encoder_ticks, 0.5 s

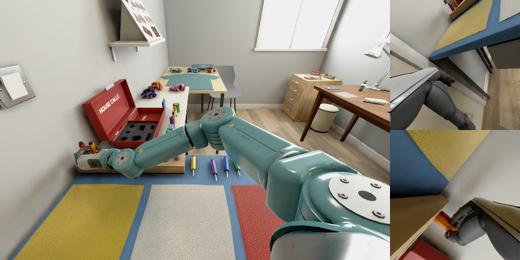R joints 92 37 -105 87 -23 -37 27, 736 -182 940, 93 -35 -12, 34 94 -5, 13, tips 16 30 124, 21 59 125, 4 59 125. L joints -3 5 -36 144 -24 -99 25, 332 106 794, -3 0 -100, -100 0 3, 96, tips 15 12 123, 21 -106 124, 4 -106 125. Torso joints 237. Base. Head -50 32. Camera 155 -69 1313, 55 -65 -53, -77 -64 0
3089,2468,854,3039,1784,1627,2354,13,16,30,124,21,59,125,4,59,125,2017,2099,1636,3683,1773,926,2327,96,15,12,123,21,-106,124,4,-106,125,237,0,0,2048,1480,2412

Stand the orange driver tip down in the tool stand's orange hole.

3089,2475,855,3044,1782,1627,2354,18,16,29,125,21,62,125,4,62,126,2017,2099,1636,3683,1773,926,2327,96,15,12,123,21,-106,124,4,-106,125,237,0,0,2048,1482,2413
